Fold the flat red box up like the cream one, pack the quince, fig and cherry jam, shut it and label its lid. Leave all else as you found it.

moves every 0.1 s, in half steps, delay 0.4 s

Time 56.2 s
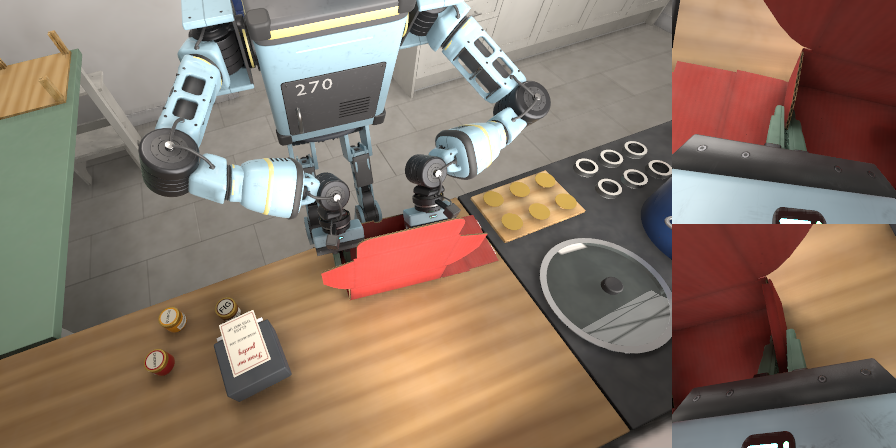C556 R495693342511587451402500478009e419613362 L551695354514582444403500476002e606646429

R505546494e514522502
R505550494
R505544494
R504538495
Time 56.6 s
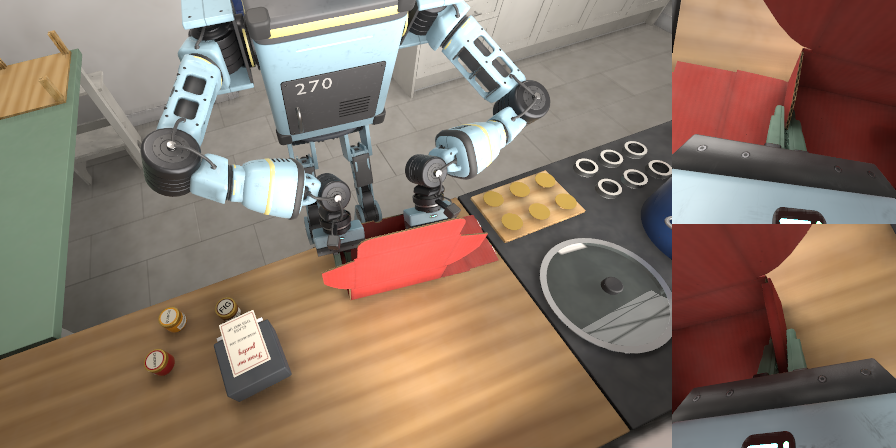C556 R495694342511586451403500478009e420614362 L551695354514582444403500476002e605646429

R504520498
R504502501
R503498503
hold
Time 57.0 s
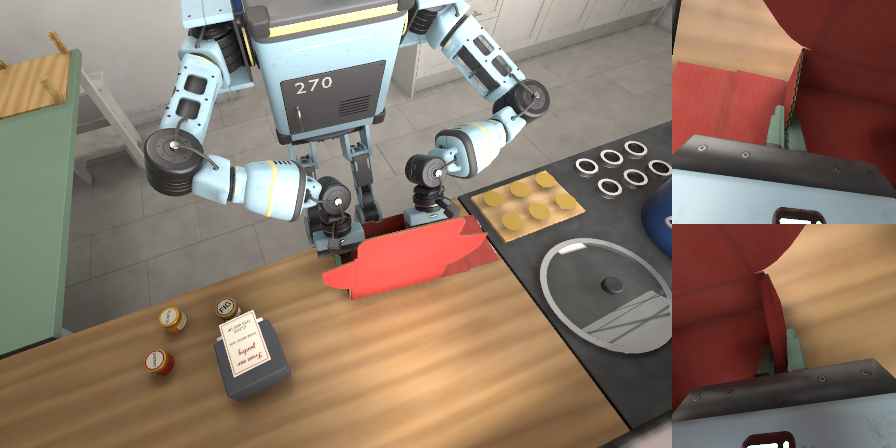C556 R495696342511587452403500478009e421614363 L551695354514582444403500476002e605646429

R504498501498500499500
hold
hold
L500500500500500500500
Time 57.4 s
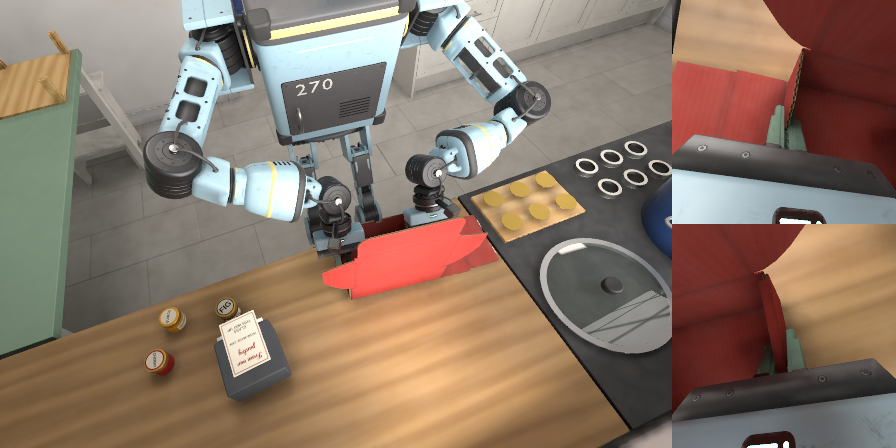C556 R495696342511587452402500478009e420615362 L551695354514582444403500476002e606646429

R504500498
hold
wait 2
L500500500500500500500
hold
